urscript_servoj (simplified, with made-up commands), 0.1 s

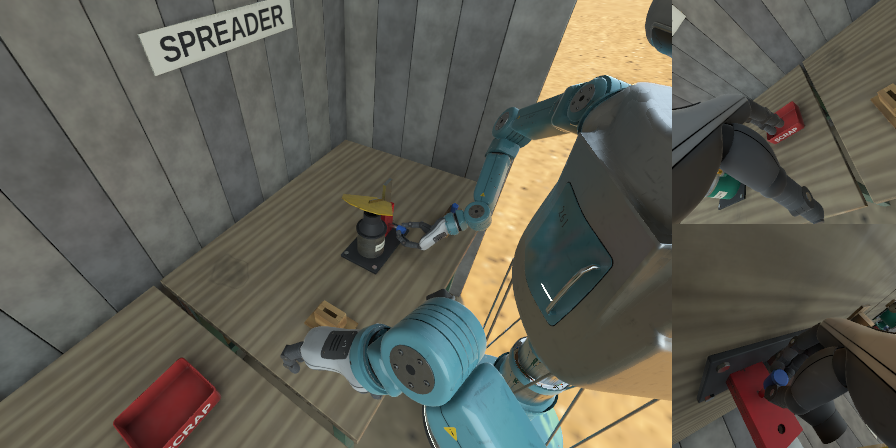R joints 23 58 -84 114 -48 -57 1, 388 -289 56, 86 -49 -17, 35 79 -51, 14, tips 15 32 124, 24 61 125, 6 60 125. L joints 52 54 -31 116 57 -88 30, 490 279 321, 0 0 -100, -98 21 0, 96, tips 15 12 123, 21 -106 124, 4 -106 125. Torso joints 391. Base. Camera 438 451 784, 16 -70 -69, -98 -18 -4
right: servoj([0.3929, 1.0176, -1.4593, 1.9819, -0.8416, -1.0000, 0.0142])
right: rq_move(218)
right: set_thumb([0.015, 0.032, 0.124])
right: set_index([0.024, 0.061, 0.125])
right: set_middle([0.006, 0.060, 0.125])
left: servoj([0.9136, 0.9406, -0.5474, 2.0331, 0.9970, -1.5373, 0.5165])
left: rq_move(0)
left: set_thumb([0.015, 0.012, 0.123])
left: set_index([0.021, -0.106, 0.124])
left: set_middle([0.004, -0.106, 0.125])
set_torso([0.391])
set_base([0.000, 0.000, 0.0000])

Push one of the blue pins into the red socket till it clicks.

right: servoj([0.4011, 1.0215, -1.4540, 1.9771, -0.8318, -0.9873, 0.0142])
right: rq_move(255)
right: set_thumb([0.016, 0.055, 0.115])
right: set_index([0.022, 0.049, 0.121])
right: set_middle([0.005, 0.048, 0.119])
set_base([0.000, 0.000, -0.0001])
